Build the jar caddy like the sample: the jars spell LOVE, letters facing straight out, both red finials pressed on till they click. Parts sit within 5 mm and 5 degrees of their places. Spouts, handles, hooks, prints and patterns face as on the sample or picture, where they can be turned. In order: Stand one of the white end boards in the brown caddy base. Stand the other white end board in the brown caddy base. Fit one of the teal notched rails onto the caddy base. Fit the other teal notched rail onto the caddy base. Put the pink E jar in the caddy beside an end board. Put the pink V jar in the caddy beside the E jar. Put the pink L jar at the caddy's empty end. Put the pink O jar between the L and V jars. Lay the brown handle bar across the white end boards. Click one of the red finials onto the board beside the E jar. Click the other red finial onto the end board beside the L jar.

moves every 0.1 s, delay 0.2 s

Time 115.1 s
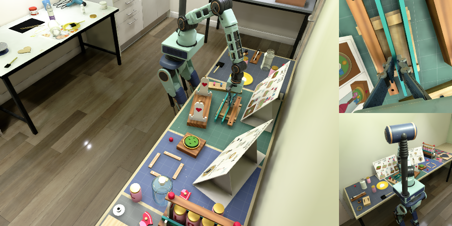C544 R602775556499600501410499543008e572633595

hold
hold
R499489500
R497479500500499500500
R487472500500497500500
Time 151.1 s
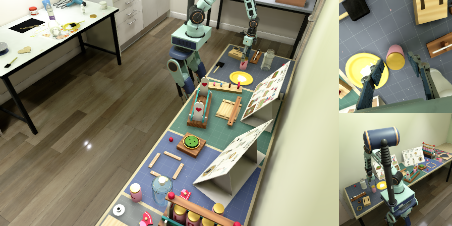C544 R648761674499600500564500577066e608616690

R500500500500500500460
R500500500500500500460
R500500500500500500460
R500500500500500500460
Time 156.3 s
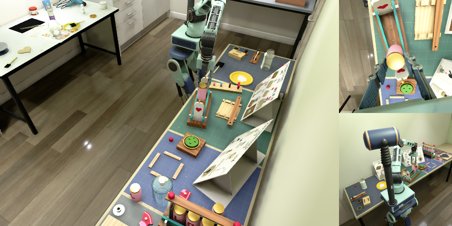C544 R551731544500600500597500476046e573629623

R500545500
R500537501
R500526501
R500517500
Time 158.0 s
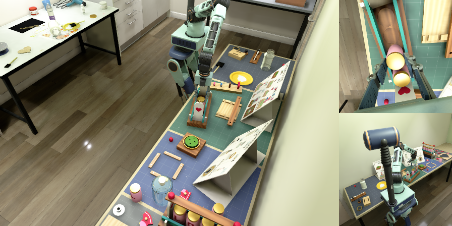C544 R551754544500600500597500476055e573639616

hold
hold
R500490500
R500479501500499500500
R499468504500495500500
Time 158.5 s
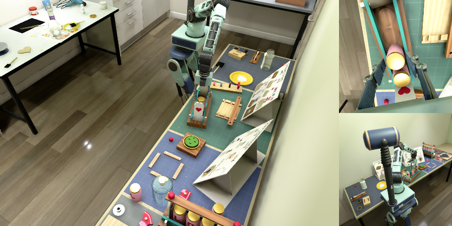C544 R551753544500600500597500476058e573638617

R498462507500490500508
R497460509500485500500
R496462511501482500500
R496470510501485500500
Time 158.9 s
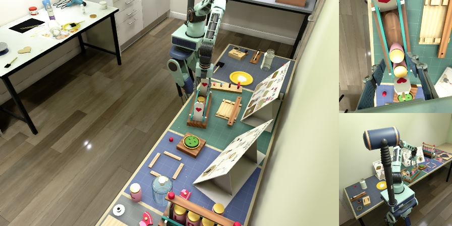C544 R551737547500600500600500490066e571628623

R497478508501489500500
R499487504500493500500
hold
hold
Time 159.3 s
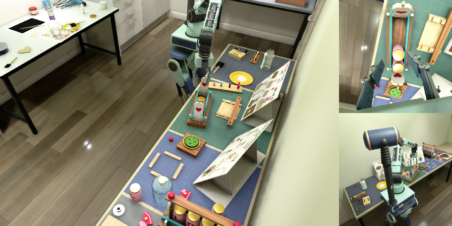C544 R549727551500600500600500508066e569622628

hold
hold
B500499500
B500498500
B500496500
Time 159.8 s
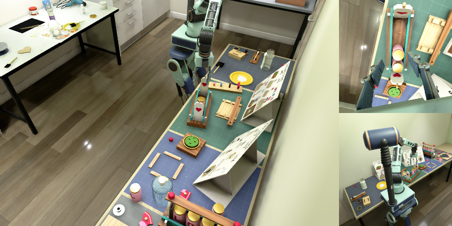C544 R549727550500600500600500509066e569622628

B500494500
B500492500
B500490500
B500489500
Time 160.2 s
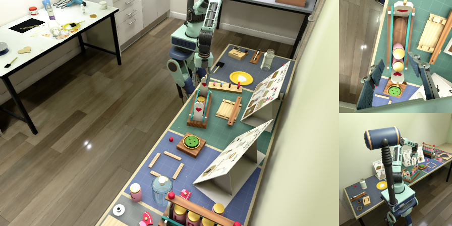C544 R548727548500600500600500508066e568622626

B500488500
B500486500
B500483500
B500482500
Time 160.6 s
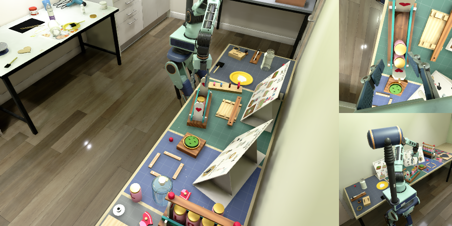C544 R546727544500600500600500508066e565622621

B500481500
B500480500
B500478500
B500477500
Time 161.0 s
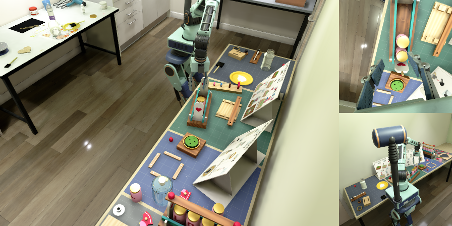C544 R542727536500600500600500508066e561622614

B499475500
B499473500
B500472500
B500471500
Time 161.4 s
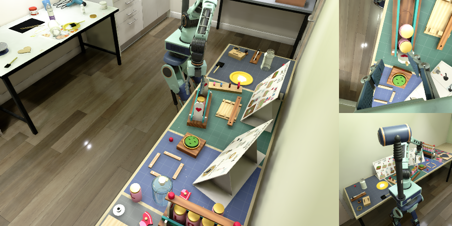C544 R536727527500600500600500508066e556622605

B500470500
B500469500
B500468500
B500466501
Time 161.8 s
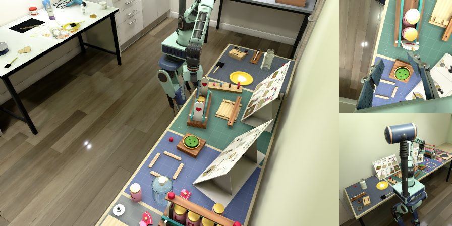C544 R530727515500600500600500508066e550622593

B500466501
B500464500
B500464500
B500463500
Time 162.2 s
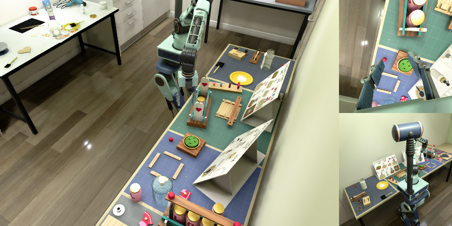C544 R523727502500600500600500509066e542622580

B499463500
B499461500
B500461500
B500461500
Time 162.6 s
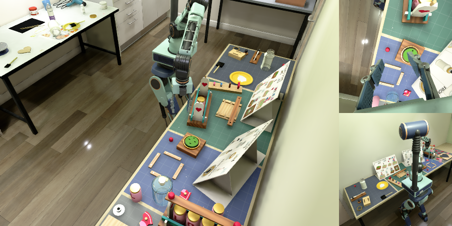C544 R515727488500600500600500509066e534622566

B500461500
B500459500
B500460500
B500459500
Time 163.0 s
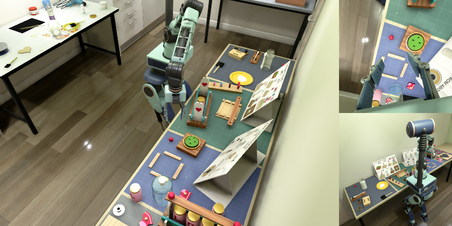C544 R506727473500600500600500509066e526622550

B500459500
B499460500
B499460500
B500459500
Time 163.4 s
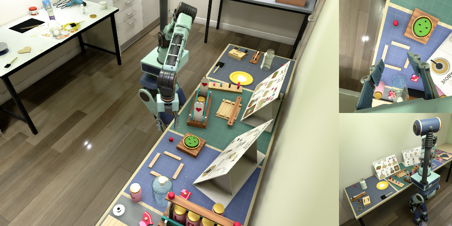C544 R498727457500600500600500509066e517622535

B500459500
B500460501
B500460501
B500460500
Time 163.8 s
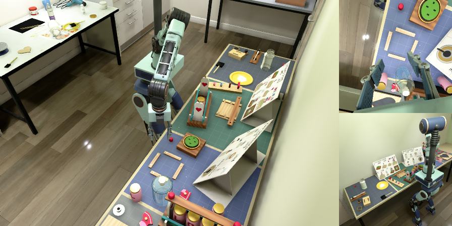C544 R489727441500600500600500509066e508622519

B500460500
B500462500
B500462500
B499462500
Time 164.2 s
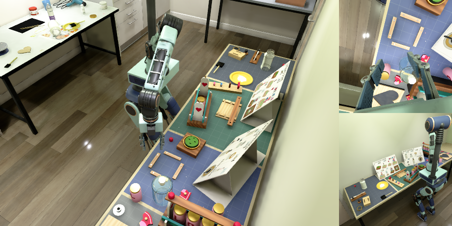C544 R481727426500600500600500509066e500622504

B499463500
B500465500
B500466500
B500466500
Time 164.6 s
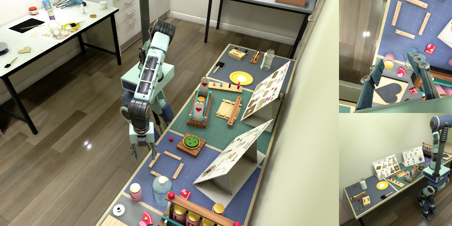C544 R473727412500600500600500509066e492622490

B500466500
B500468500
B500470500
B500470500
